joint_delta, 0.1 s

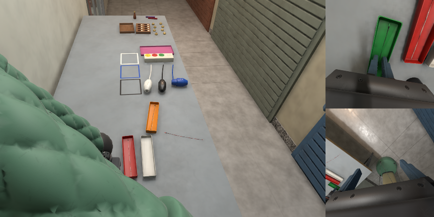R joints 101 28 -83 112 -76 97 -95, 641 31 371, 0 0 -100, 0 -100 0, 110. L joints 3 124 -61 132 81 -26 -124, 292 655 19, 0 1 -100, 49 -87 -1, 12. Torso joints 698. Camera 34 334 751, 66 29 -69, 45 -89 5

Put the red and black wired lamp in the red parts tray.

L501503500501506500496500
